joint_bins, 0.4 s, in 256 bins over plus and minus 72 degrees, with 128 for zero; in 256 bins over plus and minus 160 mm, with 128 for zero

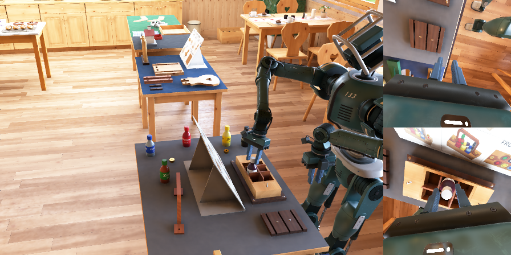R joints 103 16 -122 95 -87 52 46, 483 -31 972, 17 11 -98, 51 -86 -1, 38. L joints 110 70 -111 128 -86 84 -33, 350 272 1058, 0 -1 -100, -100 0 0, 22. Torso joints 483. Base. Camera 1047 1312 1904, -18 -86 -47, -98 20 1

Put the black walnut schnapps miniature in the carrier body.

138 137 132 135 137 136 116 107 128 128 128 128 128 128 128 51 128 128 128 128
